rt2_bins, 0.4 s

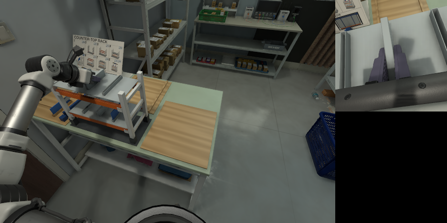R 850 286 1087, 71 -28 -64, -37 -93 -1, 12. Base. Head -2 45. Camera 252 -3 1467, 71 -3 -70, -4 -100 0

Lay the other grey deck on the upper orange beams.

0 128 128 114 128 128 128 254 128 128 128 128 128
